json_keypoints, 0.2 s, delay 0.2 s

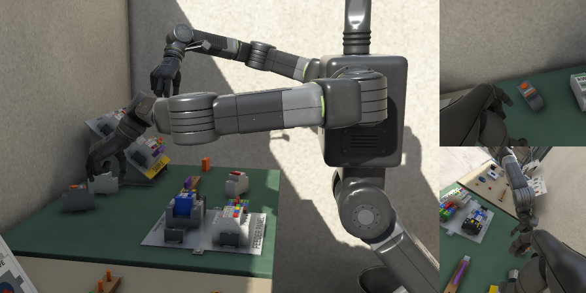R 521 -165 283, 0 0 -100, 18 98 0, 52, tips 15 13 124, 24 80 126, 6 80 125, -10 40 66, -21 39 60. L 637 61 109, 8 -21 -97, -92 -38 1, 42, tips 15 -8 124, 15 -86 125, 6 -44 74, -10 -40 66, -22 -39 60. Base. Camera 160 1099 458, 16 -96 -23, -99 -16 1
{"right": {"points": [521.3, -165.4, 403.2, 514.9, -200.4, 283.1, 527.6, -129.7, 283.3], "thumb": [15.0, 13.1, 124.4], "index": [23.6, 79.9, 125.5], "middle": [6.0, 80.1, 125.3], "ring": [-9.6, 39.9, 66.3], "little": [-21.4, 38.8, 59.7]}, "left": {"points": [627.3, 86.5, 225.6, 608.4, 49.6, 108.8, 665.4, 73.3, 108.4], "thumb": [14.9, -8.0, 124.2], "index": [14.9, -85.5, 125.2], "middle": [6.5, -44.0, 74.3], "ring": [-9.8, -40.1, 66.1], "little": [-21.5, -39.4, 59.7]}, "base": [0.0, 0.0, 0.000]}

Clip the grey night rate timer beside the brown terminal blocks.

{"right": {"points": [521.6, -166.0, 403.5, 515.1, -201.0, 283.4, 527.8, -130.1, 283.6], "thumb": [14.9, 13.2, 124.4], "index": [23.6, 80.1, 125.6], "middle": [6.0, 80.2, 125.2], "ring": [-9.7, 40.0, 65.6], "little": [-21.3, 38.7, 59.7]}, "left": {"points": [705.8, 79.8, 211.3, 697.6, 32.9, 96.8, 751.3, 64.1, 97.0], "thumb": [14.8, -8.1, 124.2], "index": [14.8, -86.4, 125.1], "middle": [6.5, -44.0, 74.4], "ring": [-9.9, -40.1, 66.5], "little": [-21.5, -39.4, 60.1]}, "base": [0.0, -0.1, 0.000]}
